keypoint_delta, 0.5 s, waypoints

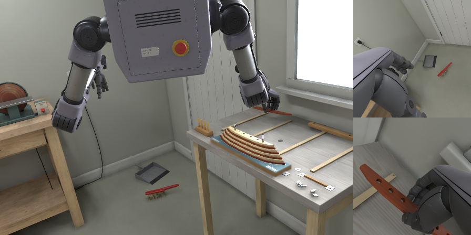R 414 594 1495, 0 100 0, 72 0 70, 19, tips 15 29 124, 22 64 125, 5 63 125, -12 62 121, -31 59 110. L -414 368 1404, 0 100 1, -1 1 -100, 96, tips 15 12 123, 26 -105 124, 5 -106 125, -16 -106 122, -39 -100 104. Base. Camera 661, -5 36 93, 99 13 0

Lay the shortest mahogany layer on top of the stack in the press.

R525381495517500506483500495t506541479i498475490m500486494r501494498l500500500 L500500500t500500500l500500500 B500500500
